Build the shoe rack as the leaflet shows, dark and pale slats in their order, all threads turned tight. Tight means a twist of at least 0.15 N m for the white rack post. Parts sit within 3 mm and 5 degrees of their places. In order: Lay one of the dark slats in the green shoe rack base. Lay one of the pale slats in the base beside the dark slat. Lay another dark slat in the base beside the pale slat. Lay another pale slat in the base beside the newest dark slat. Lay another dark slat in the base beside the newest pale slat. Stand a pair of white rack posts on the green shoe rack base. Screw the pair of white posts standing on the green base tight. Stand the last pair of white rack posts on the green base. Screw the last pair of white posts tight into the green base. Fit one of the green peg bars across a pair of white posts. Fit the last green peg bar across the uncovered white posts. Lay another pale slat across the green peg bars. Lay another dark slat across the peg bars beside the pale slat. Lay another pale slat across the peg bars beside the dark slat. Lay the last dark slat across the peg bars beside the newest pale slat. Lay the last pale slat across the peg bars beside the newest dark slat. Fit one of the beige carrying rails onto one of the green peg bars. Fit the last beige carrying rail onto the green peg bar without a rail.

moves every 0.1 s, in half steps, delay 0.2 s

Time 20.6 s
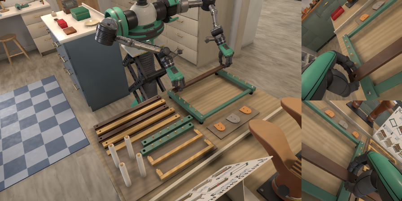C540 R521686490502600500554498416023t515528624i524565625m506566626r490543556l478541551e431599498 L600688543499600499448500585023t516472624i524434626m507434626r490457556l478458550e591617647

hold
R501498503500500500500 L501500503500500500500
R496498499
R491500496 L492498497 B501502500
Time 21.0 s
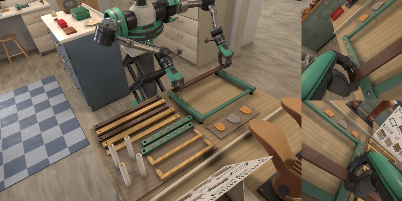C540 R520686490502600500554498416023t515528624i524565625m506566626r490543556l478541551e430599498 L599688543499600499448500585023t516472624i524434626m507435626r490457556l478458550e591617647

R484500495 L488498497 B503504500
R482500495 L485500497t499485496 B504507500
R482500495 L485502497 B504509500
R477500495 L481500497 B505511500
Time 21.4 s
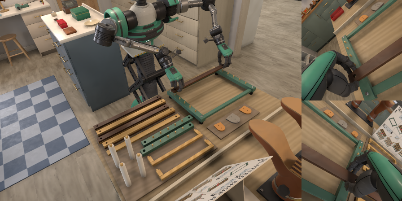C540 R520686490503600500554498416023t514528624i524565625m506566626r490543556l478541551e430599498 L599687543499600499448500585023t515472624i524434626m507435626r490457556l478458550e592617647

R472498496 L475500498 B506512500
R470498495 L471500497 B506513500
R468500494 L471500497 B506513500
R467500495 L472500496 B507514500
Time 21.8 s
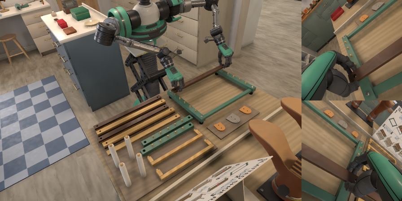C540 R520686490503600500554498416023t514528624i524565625m506566626r490543556l478541551e430599499 L599688543499600499448500585023t515473624i524434626m507435626r490457556l478458550e597618647

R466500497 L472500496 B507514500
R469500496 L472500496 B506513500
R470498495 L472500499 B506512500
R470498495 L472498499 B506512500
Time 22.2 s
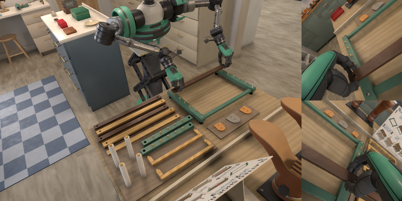C540 R520686490503600500554498416023t514528624i524565625m506566626r490543556l478541551e431598500 L599688543499600499448500585023t515473624i524434626m507435626r490457556l478458550e604618646

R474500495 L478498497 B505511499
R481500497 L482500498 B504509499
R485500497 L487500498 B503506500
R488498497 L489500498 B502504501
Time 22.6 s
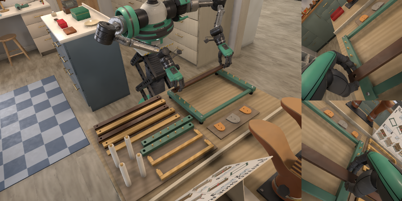C540 R520686490503600500554498416023t514528624i524565625m506566626r490543556l478541551e430598501 L599688543499600499448500585023t515473624i524434626m507435626r490457556l478458550e610619645

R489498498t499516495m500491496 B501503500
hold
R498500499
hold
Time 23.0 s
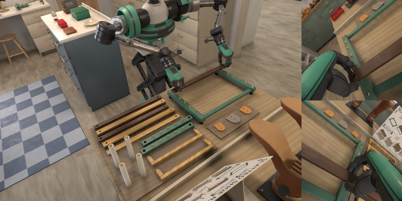C540 R520686490503600500554498416023t514528624i524565625m507566625r490543556l478541551e430598502 L599688543499600499448500585023t515473624i524434626m507435626r490457556l478458550e613619644

hold
hold
R498516503e511498498 L501510496
R496532507e519494496 L503518492
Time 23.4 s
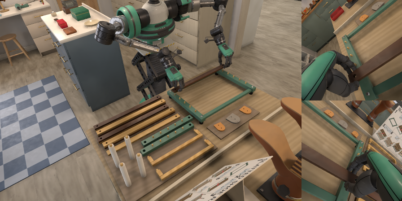C540 R520686490503600500554498416023t515527624i524565625m507565625r490543556l478541551e430598502 L599688543499600499448500585023t515473624i524434626m507435626r490457556l478458550e613619644

R497528505e518492498 L502518494
R499512502e514492500 L499510497
R499508502e512488500 L498508499
R499508502e510494499 L500508500
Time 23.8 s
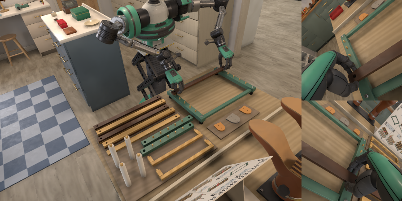C540 R520691491502600500554499416023t515527624i523565625m507565625r490543556l478541551e433598502 L600691542499600499448500585023t514473624i524435626m507435626r490457556l478458550e613620643

R500508500e506498499 L499510502t501485496i499510497
R500510500e508504498 L500510500
R499512502e504506498 L500512500
R500510500e507506497 L500510500
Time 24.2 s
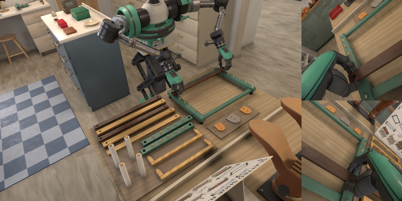C540 R520693491503600500554498416023t515527624i523565625m507565625r490543556l478541551e435596502 L600693542499600499448500585023t515473624i524435626m507435625r490457556l478458550e613620642

hold
Rt500517496m499492497
hold
hold
R499500502t500509498i500496499m500496499 L500500500t501492498i499505499m500503499
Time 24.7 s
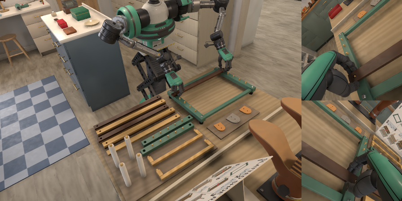C540 R520695491502600500554498416023t515527624i523565625m507565625r490543556l478541551e436597501 L600695542499600499448500585023t515473624i525435626m507435625r490457556l478458550e613621642

R499502502t500500499i500499500m501500500 L500502500t500499500i500500501m500501500
R500502500t500499500i500501500m500501500 Lt500501500i500499500m500499500
Rt500499500i500502500m500502500 L498500499t500501500i500498500m500498500
R501500498t500499500i500502500m500503500 L501500498t500501500i500498500m500497500
